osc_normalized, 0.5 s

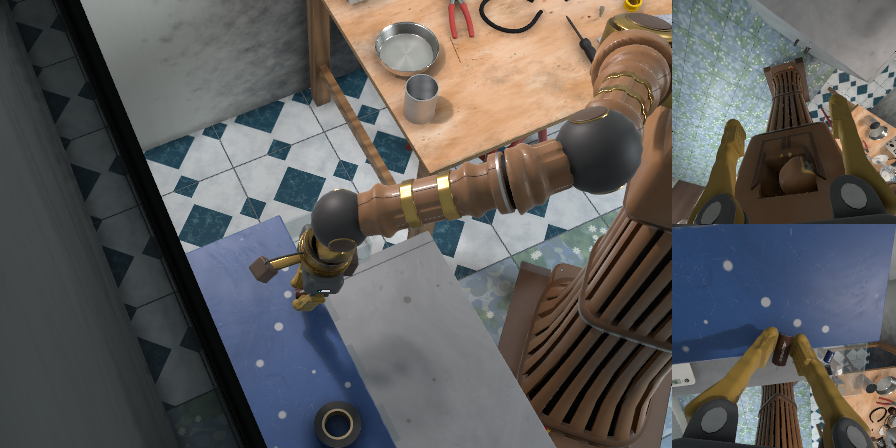R 475 -576 341, 10 -22 -97, -91 -42 0, 16. L 361 -51 508, 0 1 -100, 0 -100 -1, 100. Camera 900 -374 1430, -44 -16 -88, -34 94 0

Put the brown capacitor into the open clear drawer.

[-0.588, -0.047, -0.131, -0.012, -0.002, 0.003, 0.79, 0.000, 0.000, 0.000, 0.000, 0.000, 0.000, -1.00]
